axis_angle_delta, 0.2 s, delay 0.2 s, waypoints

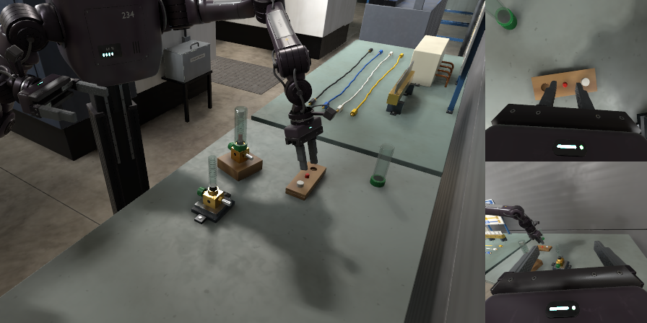R 438 -181 300, 74 66 -9, 66 -75 -5, 110. L 637 325 72, 32 5 -95, 17 -99 0, 37. Base. Camera 1200 -312 628, -67 49 -56, 57 82 2

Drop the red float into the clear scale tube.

right position: 0.0 0.0 0.0; rotation: 0.02 -1.00 0.05 0.1
left position: 0.0 0.0 -2.5; rotation: 0.09 -0.25 -0.96 0.9; gripper: 3.0
base: 0.0 -0.1 0.0
